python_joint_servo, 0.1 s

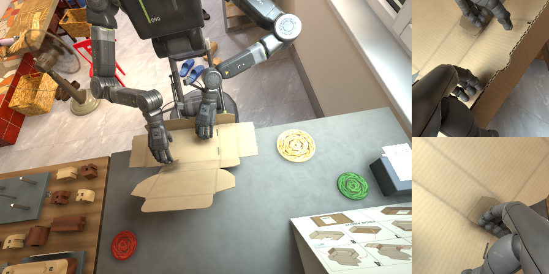R joints 45 20 -54 97 15 -85 56, 527 -78 36, -1 0 -100, 100 -6 -1, 75, tips 15 2 124, 21 91 125, 4 92 125, -12 92 122, -28 94 108. L joints 63 40 -88 113 30 -58 57, 442 73 16, 2 -1 -100, -88 47 -2, 67, tips 15 -5 125, 21 -87 125, 4 -87 125, -13 -81 122, -28 -83 109. Torso joints 271. Base. Camera 920 167 802, -48 -11 -87, 10 98 -17
right.servo_j([0.788, 0.357, -0.939, 1.695, 0.263, -1.488, 0.975])
right.gripper.move(0.075)
right.move_thumb(0.015, 0.002, 0.124)
right.move_index(0.021, 0.091, 0.125)
right.move_middle(0.004, 0.092, 0.125)
right.move_ring(-0.012, 0.092, 0.122)
right.move_little(-0.028, 0.094, 0.108)
left.servo_j([1.099, 0.705, -1.537, 1.969, 0.532, -1.014, 0.987])
left.gripper.move(0.067)
left.move_thumb(0.015, -0.005, 0.125)
left.move_index(0.021, -0.087, 0.125)
left.move_middle(0.004, -0.087, 0.125)
left.move_ring(-0.013, -0.081, 0.122)
left.move_little(-0.028, -0.083, 0.109)
torso.move(0.271)
base.move(0.000, 0.000, 0.000)

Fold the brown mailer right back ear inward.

right.servo_j([0.787, 0.361, -0.937, 1.700, 0.266, -1.489, 0.973])
right.move_index(0.021, 0.091, 0.126)
right.move_middle(0.004, 0.091, 0.125)
left.servo_j([1.099, 0.699, -1.545, 1.956, 0.555, -1.017, 0.976])
left.gripper.move(0.065)
left.move_thumb(0.015, -0.006, 0.125)
left.move_index(0.021, -0.085, 0.126)
left.move_middle(0.004, -0.086, 0.126)
left.move_little(-0.028, -0.084, 0.109)
